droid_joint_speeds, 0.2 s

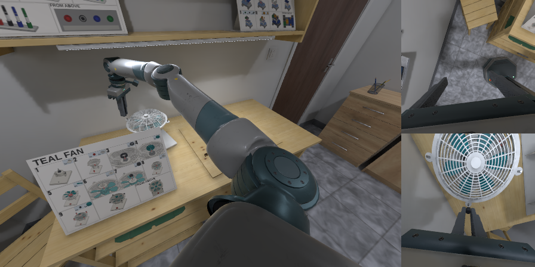R joints 99 27 -105 34 -72 80 156, 850 -372 191, 17 10 -98, -49 87 0, 15. L joints 14 116 5 110 121 -99 21, 378 533 385, 0 0 -100, 0 -100 0, 128. Torso joints 669. Base. Head -56 40. Camera 103 -69 604, 43 -63 -64, -83 -56 0

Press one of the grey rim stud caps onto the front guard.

[-0.02, -0.01, 0.00, -0.02, 0.00, -0.01, -0.01, 1.00, -0.01, 0.00, 0.00, 0.00, 0.00, 0.00, 0.00, 0.00, 0.000, 0.000, 0.000, 0.00, 0.00, 0.00]
